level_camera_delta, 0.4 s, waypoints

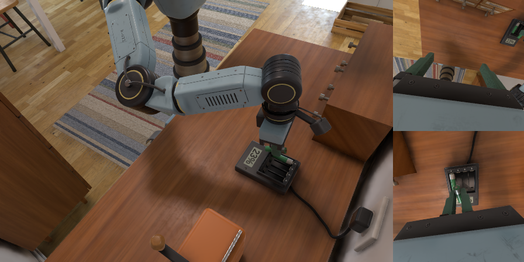R 136 545 350, 10 99 -4, -48 1 -88, 13. L 223 300 675, 0 100 0, -57 0 -82, 110. Camera 640, -8 79 60, 99 11 0

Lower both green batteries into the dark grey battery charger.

R496514478506511511497 L500500500
